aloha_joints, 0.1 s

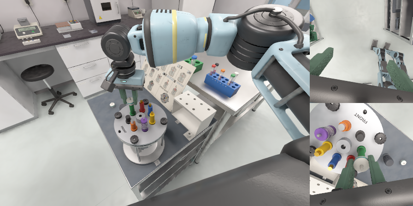R joints 125 13 -102 85 105 -83 -89, 501 -25 287, 1 0 -100, 38 93 1, 28. L joints 129 87 -79 126 -70 114 -136, 306 411 385, 0 0 -100, 0 -100 0, 110. Torso joints 461. Base. Head -16 46. Camera 155 -22 619, 67 -19 -72, -27 -96 0
[2.257, 1.513, -1.380, 2.200, -1.218, 1.981, -2.376, 1.00, 2.184, 0.235, -1.776, 1.486, 1.837, -1.453, -1.547, 0.25, 0.461, 0.000, 0.000, 0.000, -0.274, 0.803]

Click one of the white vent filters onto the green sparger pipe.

[2.265, 1.512, -1.373, 2.199, -1.212, 1.988, -2.373, 1.00, 2.204, 0.234, -1.790, 1.489, 1.860, -1.447, -1.551, 0.14, 0.459, 0.000, 0.000, 0.000, -0.276, 0.803]
